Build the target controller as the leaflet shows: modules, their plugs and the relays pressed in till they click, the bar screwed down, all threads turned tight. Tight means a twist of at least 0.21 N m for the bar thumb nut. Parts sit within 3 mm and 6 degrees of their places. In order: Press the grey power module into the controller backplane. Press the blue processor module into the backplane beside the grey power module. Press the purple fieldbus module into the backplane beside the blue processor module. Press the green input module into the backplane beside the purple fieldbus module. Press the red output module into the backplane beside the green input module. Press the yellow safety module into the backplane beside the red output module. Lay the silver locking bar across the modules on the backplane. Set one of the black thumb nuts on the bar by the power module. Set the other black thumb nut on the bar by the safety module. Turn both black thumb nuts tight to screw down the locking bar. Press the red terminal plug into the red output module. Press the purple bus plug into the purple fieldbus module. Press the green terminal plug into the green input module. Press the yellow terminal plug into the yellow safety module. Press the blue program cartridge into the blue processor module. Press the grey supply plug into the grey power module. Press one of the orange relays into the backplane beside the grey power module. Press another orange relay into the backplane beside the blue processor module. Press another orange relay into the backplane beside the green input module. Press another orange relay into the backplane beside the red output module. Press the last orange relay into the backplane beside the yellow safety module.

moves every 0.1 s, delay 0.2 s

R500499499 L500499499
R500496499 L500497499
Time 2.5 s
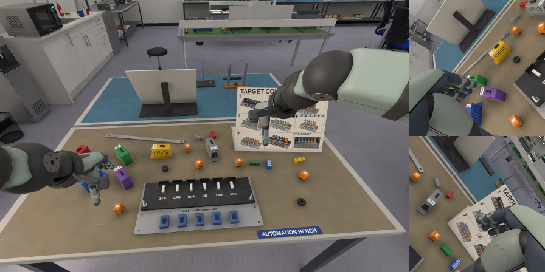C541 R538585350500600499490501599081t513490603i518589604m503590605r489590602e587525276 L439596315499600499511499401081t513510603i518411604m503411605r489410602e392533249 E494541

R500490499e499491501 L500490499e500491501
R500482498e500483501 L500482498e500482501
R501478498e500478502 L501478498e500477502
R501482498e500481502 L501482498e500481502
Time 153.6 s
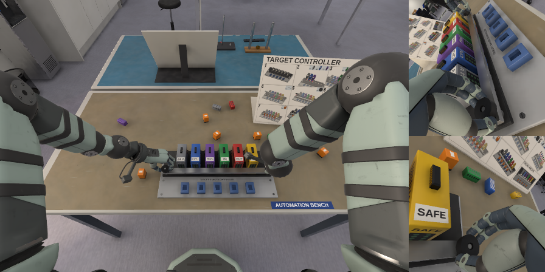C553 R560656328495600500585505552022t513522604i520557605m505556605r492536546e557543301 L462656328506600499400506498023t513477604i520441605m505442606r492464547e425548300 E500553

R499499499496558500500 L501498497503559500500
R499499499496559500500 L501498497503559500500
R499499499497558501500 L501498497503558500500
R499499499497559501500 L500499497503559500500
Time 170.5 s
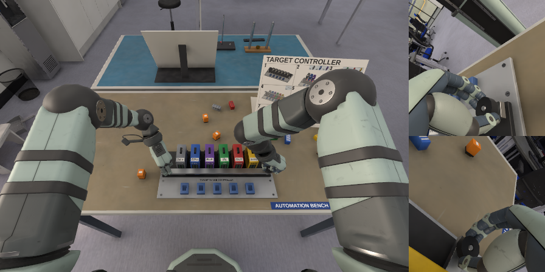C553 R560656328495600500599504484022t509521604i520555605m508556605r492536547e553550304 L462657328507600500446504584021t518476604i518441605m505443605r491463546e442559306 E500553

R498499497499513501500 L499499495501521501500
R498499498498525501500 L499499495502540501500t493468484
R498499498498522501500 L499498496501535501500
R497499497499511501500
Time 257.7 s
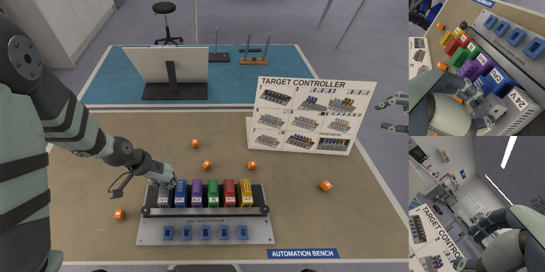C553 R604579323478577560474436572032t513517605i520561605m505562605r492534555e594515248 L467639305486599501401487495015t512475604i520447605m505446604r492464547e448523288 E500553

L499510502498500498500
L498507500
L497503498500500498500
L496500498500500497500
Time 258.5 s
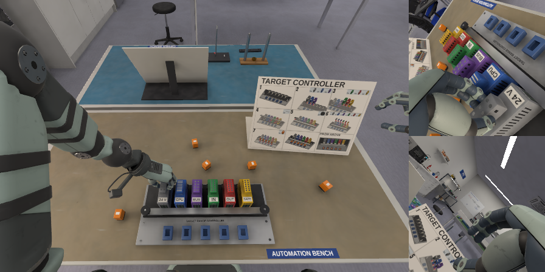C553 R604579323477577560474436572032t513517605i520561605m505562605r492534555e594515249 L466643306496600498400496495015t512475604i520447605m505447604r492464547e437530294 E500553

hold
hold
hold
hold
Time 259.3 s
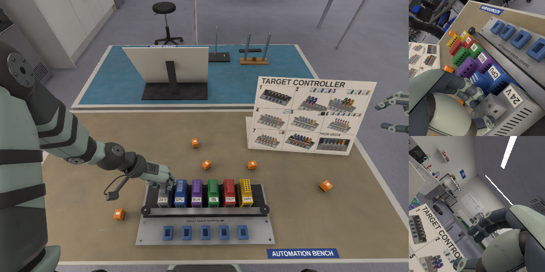C553 R604579323478577560474436572032t513517605i520561605m505562605r492534555e594515249 L466645306504600498400504494014t511474604i519448605m505447604r492464547e435533296 E500553

L497515499r500499500
Li497527485
hold
hold
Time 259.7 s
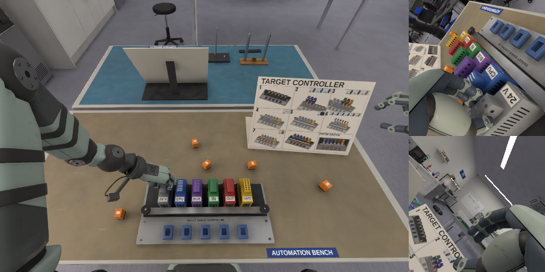C552 R604579324478577560474436572032t513517605i520561605m505562605r492534555e594515250 L466646307504600499400504495013t511474603i519449604m504448603r492464547e434534297 E500553

L498507498t510453464i496525487m499522488r500500499
L498501499t509457472i497522490m500519491
L499498499t508460476i497520491m499518492
L499496498t507463479i497519492m499517493
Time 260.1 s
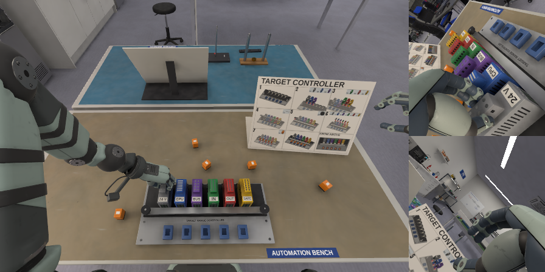C553 R604579324478577560474436572032t513517605i520561605m505562605r492534555e594515249 L466645306504600498400503494013t511474603i519449604m505448603r492464547e434533296 E500553

Lt506465481i499519492m499516493
Lt506466482i500518492
Lt507467484i500517493m503515493
Lm503514493
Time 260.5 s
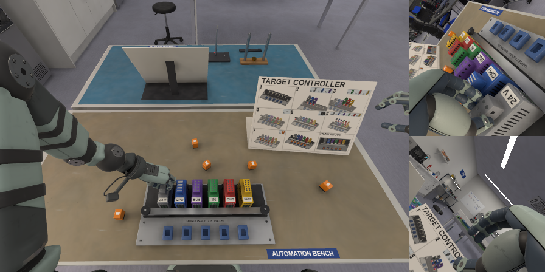C553 R604579323478577560474436572032t513517605i520561605m505562605r492534555e594515248 L466645305503600498400503495014t511475604i521449605m502448604r492464547e435532295 E500553

Lt504474490i499512496m502512495
L499499499t502491498i501505499m500504499
L500500499t500501500i501500500m498500500
Li501500500
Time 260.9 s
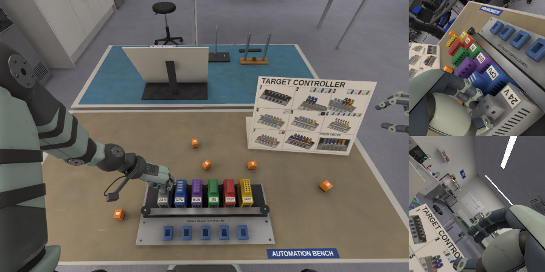C553 R604579323478577560474436572032t513517605i520561605m505562605r492534555e594515248 L466645305503600498400503495015t510475604i520448605m503447604r492464547e435532295 E500553

Lt500500499i501499500m499499500
Li501499500m499499500
L499497499t501501499i500497499m499497499
L499488500t501507500i500493500m500492500r500501502
L501478503t502508500i500492500m502491501r500502505
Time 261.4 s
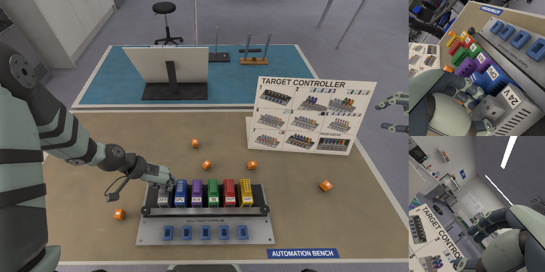C553 R604579323478577560474436572032t513517605i520561605m505562605r492534555e594515248 L466645306503600498400503494019t510478604i521447605m501446604r492464547e435532295 E500553

L506474515t502505500r500502506
L512476529500499500500t501501501m503498501r500502505
L516485541i499499500r500501504
L517493546500498500500t500501500i499497500m502499500r500500503
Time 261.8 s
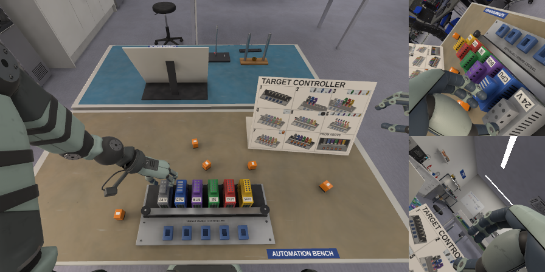C553 R604579323478577560474436572032t513517605i520561605m505562605r492534555e595515249 L468636310503600498400503494034t512484604i521439605m503437605r492466552e437526291 E500553

L517498548500497500500t500505500i499494500m501495500
L517499547501496501500
L518499547501495501500
L519499547501495501500
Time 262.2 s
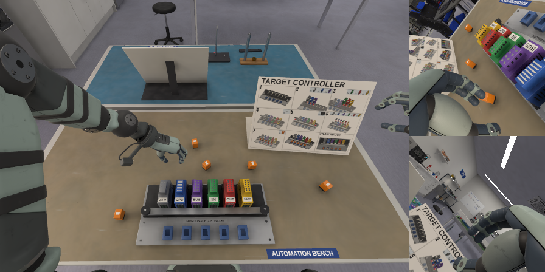C553 R604579323478577560474436572032t513517605i520561605m505562605r492534555e594515248 L475634329503600498400502491039t512487604i520435605m505435605r492466555e440531295 E500553

L518500547501495501500
L517503546502496500500
L515513542502496500500
L513523536501496500500
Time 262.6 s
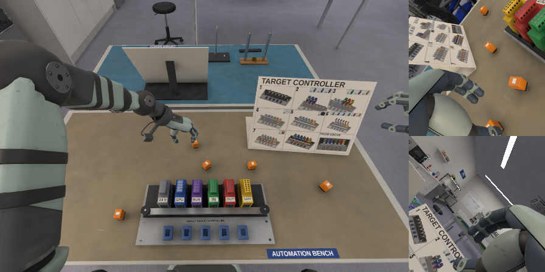C553 R604579323478577560474436572032t513517605i520561605m505562605r492534555e594515248 L483634349501600498401501484044t512489604i519433605m505432605r492466555e443541301 E500553

L508531523501497501500
L504534512
L500528503501499500500
L499521499
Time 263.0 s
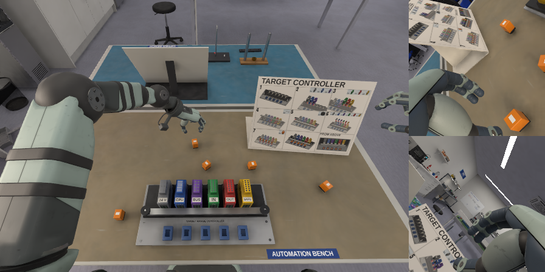C553 R604579323478577560474436572032t513517605i520561605m505562605r492534555e594515248 L489646363500600499402500480044t512489604i519433605m505432605r492466555e446557307 E500553

L498511499
L499504499
hold
hold
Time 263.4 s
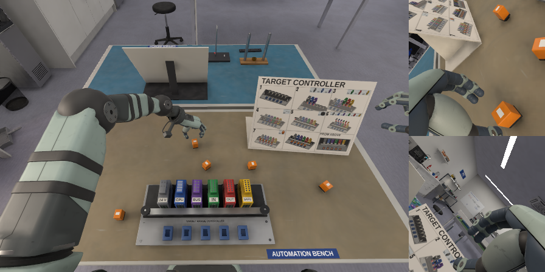C553 R604579323478577560474436572032t513517605i520561605m505562605r492534555e594515248 L489652363500600500402500479044t512489604i519433605m505432605r492466555e446562308 E500553

L500506496500499500500t501497500i500501500m500502500
L501513494t501495500i500505500m500505500
L501519494500499500500m500505500
L500519497501499500500t500495500i500505500m500505500
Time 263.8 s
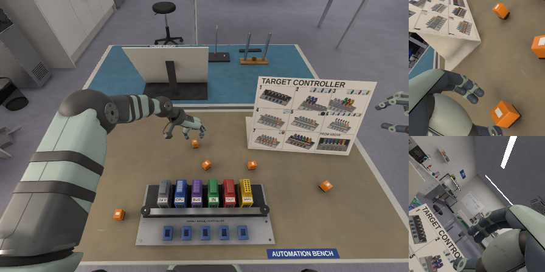C553 R604579323478577560474436572032t513517605i520561605m505562605r492534555e594515248 L489656362500600500402500479038t513486605i519435605m505435605r492466555e447563308 E500553

L499516498t500496500i500504500m500505500
L499512498t500496500i500504500m500505500
L499506499t500496500i500504500m500505500
Lt500496500i500504500m500505500
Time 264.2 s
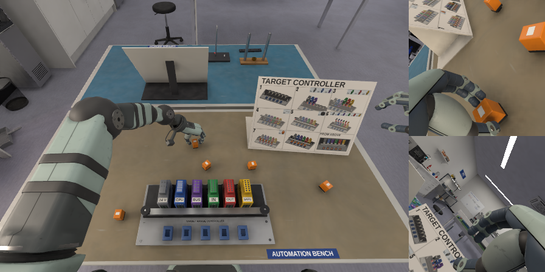C553 R604579323478577560474436572032t513517605i520561605m505562605r492534555e594515248 L489662361500600500403500478029t513482605i519440605m505441605r492466555e447568309 E500553

L499499499t500496500i500504500m500505500
Lt500495500i500504500m500505500
Lt500495500i500504500m500505500
Lt500501500i500504501m500500499
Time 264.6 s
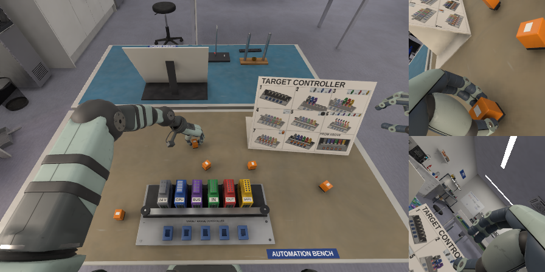C553 R604579323478577560474436572032t513517605i520561605m505562605r492534555e594515248 L489663361500600500402500478020t513478605i519445605m505446606r492466555e447569309 E500553

Lt500496499i500501500m500503499
Lt500488497i500503499m500506498r500500498
Rt500498500i500502500m500502500 L499498499t501481494i499506497m500509497
R499499497500499499500t500495500i500505500m500505500 L497489497t501481494i499507497r500500497
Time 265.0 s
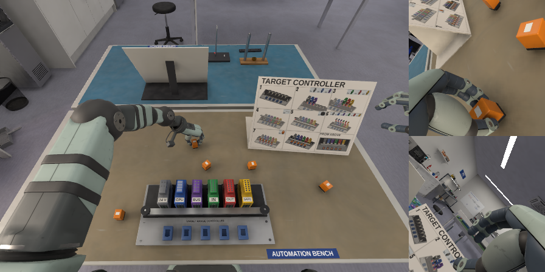C553 R604579323478577560474436572032t513517605i520561605m505562605r492534555e594515248 L489662361500600500403500478018t513477605i520446605m505447606r492466554e447569309 E500553

R500501496500498499500t500494500i500506500m500506500 L493478494i499508497m499510495
R501508496498493499500t500496500 L483472488r500500498
R502516496496487498500 L473472480500501500500r500500498
R502523496494484496500e523520505 L465475476500503500500m500510496r500500498
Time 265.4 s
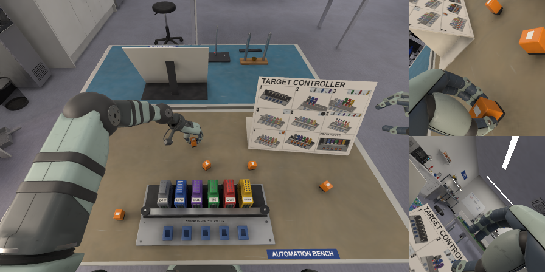C553 R604581322476578558470437572043t513512605i520567605m505567605r492534555e596516248 L486655359500600500403500478017t513476604i520446605m505447605r492466552e446560308 E500553

R502526496494483496500e524522503 L461478474499504500500
R501526496494482496500 L460481473499505500500r500500498
R502527496494481495500 L459481472500506500500
R502526497495482494500e519526507 L459481472500507500500
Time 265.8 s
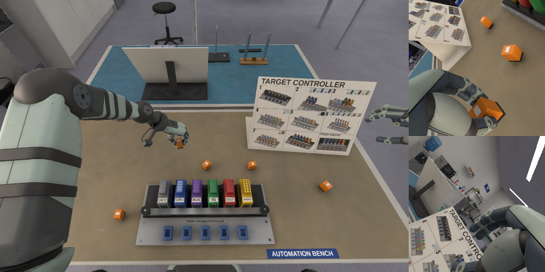C553 R605591321467583544450445567044t513511605i520568605m505568605r492534555e605525251 L471646349500600500402500482017t513476604i520446605m506447605r492466550e438547303 E500553

R501527496495482494500e518526505 L459481472499508500500i499508498r500499498
R501526496496482494500 L460481472499508500500
R501527496496482494500e514527510 L461481473500507500500
R501526497496482493500e512526508 L465484476500505500500
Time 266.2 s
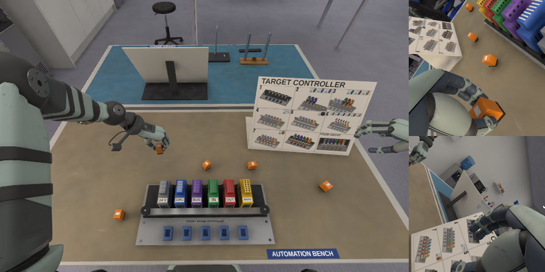C553 R606603319464589529430454554044t513511605i520568605m505568605r492534555e612536254 L454638338500600500400500493017t513476604i520446605m506447605r492465548e430538298 E500553

R501526496496482493500 L469486479499504500500t502482494r500499499
R501526496497482493500 L476489484499503500500
R501526496497482493500 L482491488
R501527496498482492500 L489495493500501500500
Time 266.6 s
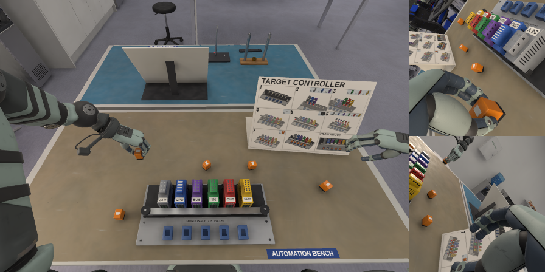C553 R607614318467593515414464536044t513511605i520568605m505568605r492534555e617546258 L442632330500600500400500499017t513476604i520446605m506447605r492464547e425532292 E500553

R501527496498482492500
R500526496499482492500
R500526496499482493500
R500526495500482492500
